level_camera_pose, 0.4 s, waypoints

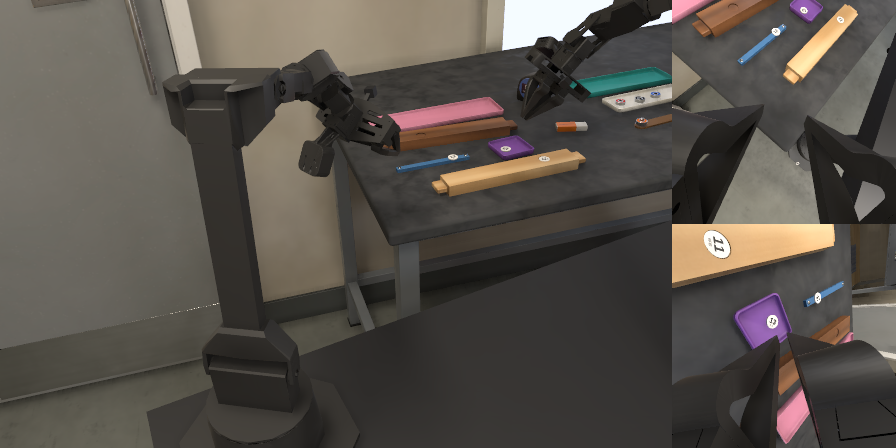R 327 548 1153, -65 75 -12, -74 -66 -13, 9. L 38 488 936, 46 79 40, 66 0 -75, 40. Camera 626, -5 56 83, 100 9 0
R582637538435575488426434487009 L509622484546579540566500425040

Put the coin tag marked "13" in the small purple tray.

R594624541435575488426434487009 L509622484547579540566500425040
